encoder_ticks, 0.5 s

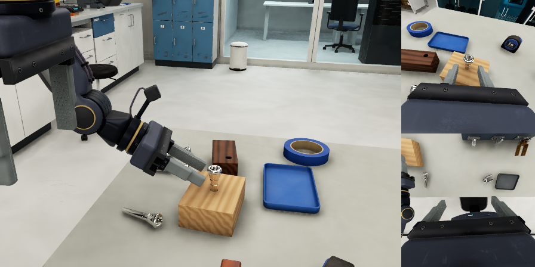R joints -44 38 -3 66 -13 89 43, 442 59 273, 0 0 -100, 0 -100 0, 110. L joints 10 29 -13 118 -17 -30 -4, 567 343 89, 86 7 -51, 9 -100 2, 46. Torso joints 504. Camera 635 -249 427, -10 91 -40, 99 11 2
1548,2486,2011,2801,1901,3059,2537,110,2162,2373,1901,3386,1860,1703,1998,46,504

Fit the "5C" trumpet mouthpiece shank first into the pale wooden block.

1548,2487,2011,2800,1901,3059,2537,110,2124,2195,1893,3459,1869,1813,1978,46,504
